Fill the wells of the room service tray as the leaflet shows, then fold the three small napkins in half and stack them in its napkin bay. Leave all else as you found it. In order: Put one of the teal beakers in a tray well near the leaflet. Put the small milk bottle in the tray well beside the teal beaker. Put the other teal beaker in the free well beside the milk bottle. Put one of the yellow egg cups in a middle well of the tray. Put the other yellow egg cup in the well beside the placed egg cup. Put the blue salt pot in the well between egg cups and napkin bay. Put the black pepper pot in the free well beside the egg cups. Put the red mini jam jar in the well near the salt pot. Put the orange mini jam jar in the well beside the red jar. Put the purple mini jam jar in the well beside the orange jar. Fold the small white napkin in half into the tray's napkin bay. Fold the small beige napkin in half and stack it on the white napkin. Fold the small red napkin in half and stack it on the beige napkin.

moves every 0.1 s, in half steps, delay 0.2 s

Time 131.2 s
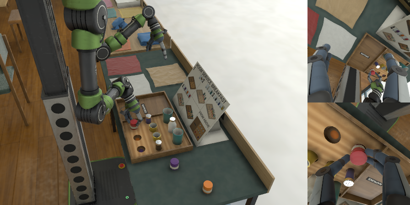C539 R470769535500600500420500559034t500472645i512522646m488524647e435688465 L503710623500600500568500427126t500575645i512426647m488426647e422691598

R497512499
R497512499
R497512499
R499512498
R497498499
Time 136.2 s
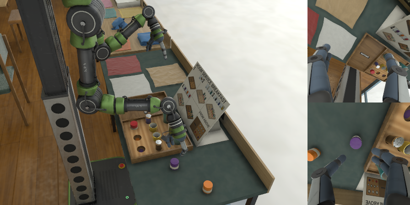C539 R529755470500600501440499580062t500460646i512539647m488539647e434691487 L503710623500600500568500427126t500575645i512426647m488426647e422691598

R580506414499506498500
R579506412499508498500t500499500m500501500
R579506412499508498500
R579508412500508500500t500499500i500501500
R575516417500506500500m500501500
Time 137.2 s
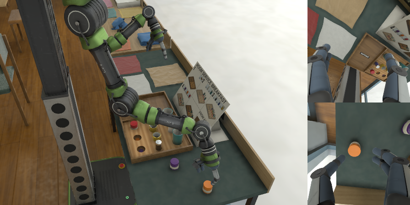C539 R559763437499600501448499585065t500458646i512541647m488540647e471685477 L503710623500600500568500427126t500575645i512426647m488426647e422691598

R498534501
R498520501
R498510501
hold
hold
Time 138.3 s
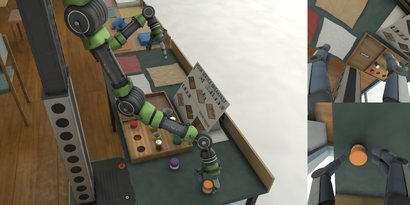C539 R560773437500600500448500585058t500462646i512537647m488537647e474684476 L503710623500600500568500427126t500575645i512426647m488426647e422691598

Rt500505500i500495500m500495500
Rt500505500i500495500m500495500
Rt500506500i500495500m500495500
Rt500506500i500495500m500495500
Rt500503500i500495500m500495500
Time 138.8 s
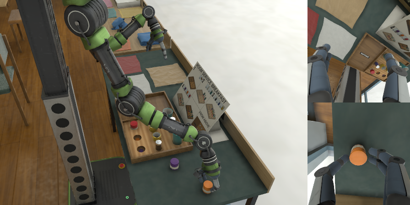C539 R560773437500600500448499585044t500469646i512531647m488530647e474684476 L503710623500600500568500427126t500575645i512426647m488426647e422691598

Rt500499500i500495500m500495500
Ri500495500m500499500
Ri500495500m500501500
Ri500495500
Rt500504499i500498499m500497499
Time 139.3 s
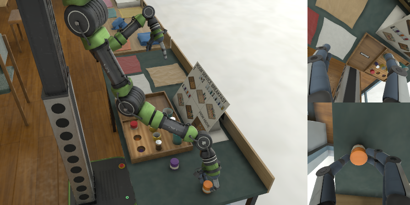C539 R560773437500600500448499585038t500470646i512524647m488526647e474684476 L503710623500600500568500427126t500575645i512426647m488426647e422691598

Rt500508498i500497499m500494499
hold
hold
Rt500507499i500495499m500495499
Rt500508498i500494498m500494498
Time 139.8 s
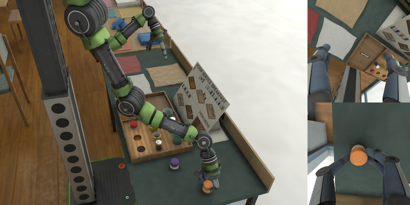C539 R560773437500600500448499585035t500472645i512523647m488525647e474684476 L503710623500600500568500427126t500575645i512426647m488426647e422691598

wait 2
R497490499
R497478499
R498458501
R498438501
R498418501
R498406501t500508498i500493498m500493498
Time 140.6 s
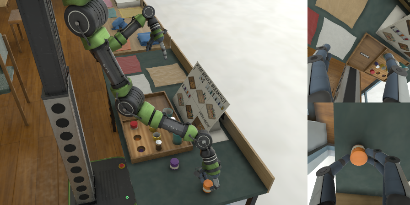C539 R559770437500600500448499585035t500472645i512523647m488525646e472685477 L503710623500600500568500427126t500575645i512426647m488426647e422691598

R490402507t500509498i500492498m500492498
R481408518500498500500t500510497i500491497m500491498
R461432535500496500500
R442460553500494500500
R428482565500492500500i500492498
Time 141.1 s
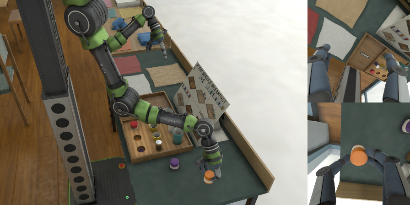C539 R558752438500600500447500585034t500473645i512523646m488525646e465687479 L503710623500600500568500427126t500575645i512426647m488426647e422691598

R423492568500492500500
R422496571500492500500
R422500571500492500500
R422500571500492500500
R422500571501492502500
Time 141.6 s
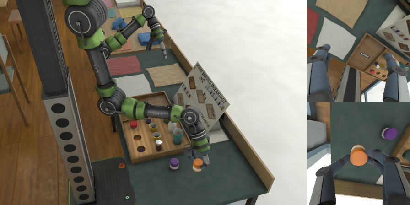C539 R544749451500600500443500582034t500473645i512523646m488525646e448691485 L503710623500600500568500427126t500575645i512426647m488426647e422691598

R421500569501494502500
R421500569501492502500
R421500569500492500500
R422500571500492500500
R422500571500492500500
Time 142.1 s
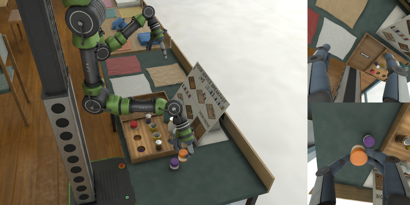C539 R529749465500600500439500579034t500473645i512523646m488525646e430691488 L503710623500600500568500427126t500575645i512426647m488426647e422691598

R422500571
R423500568503492501500
R423502568503492501500
R423502568503492501500
R422500571500492500500
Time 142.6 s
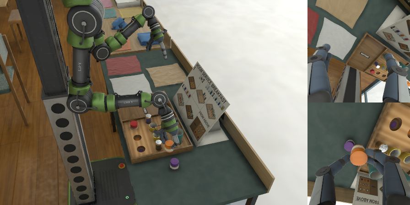C539 R513749479500600500435500576034t500473645i512523646m488525646e415688484 L503710623500600500568500427126t500575645i512426647m488426647e422691598

R421500569500492500500
R422500571500492500500
R423500568501492502500
R423500568501492502500
R423500568501492502500
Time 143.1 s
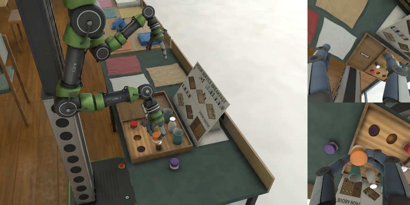C539 R498749494500600499430501572034t500473645i512523646m488525646e407684471 L503710623500600500568500427126t500575645i512426647m488426647e422691598

R422500571503492501500
R422502571503492501500
R424506567
R438530555501494502500
R453554541
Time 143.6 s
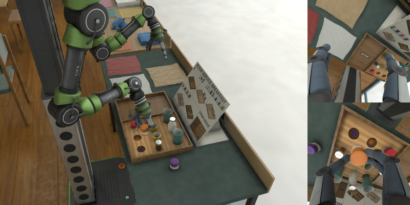C539 R483750508500600500427500568034t500473645i512523646m488525646e414682455 L503710623500600500568500427126t500575645i512426647m488426647e422691598

R473568525
R486566512
R493550504
R497534502
R497518499
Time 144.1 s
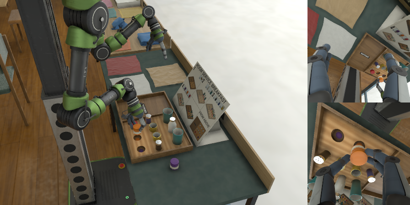C539 R475761514500600500425500566034t500473645i512523646m488525646e422683454 L503710623500600500568500427126t500575645i512426647m488426647e422691598

hold
hold
hold
hold
R498502501
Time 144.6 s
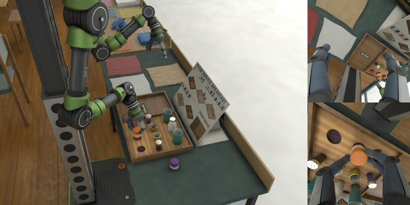C539 R475764514500600500425500566034t500473645i512523646m488525646e422683454 L503710623500600500568500427126t500575645i512426647m488426647e422691598

R498504501
R498508501
R497510499
R497512499
R497512499
R497512499
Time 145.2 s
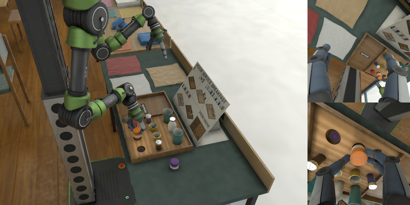C539 R475766515500600500425500566034t500473645i512523646m488525646e422684454 L503710623500600500568500427126t500575645i512426647m488426647e422691598

R497512499
R499512498
R500512500
R499512498
R497510499
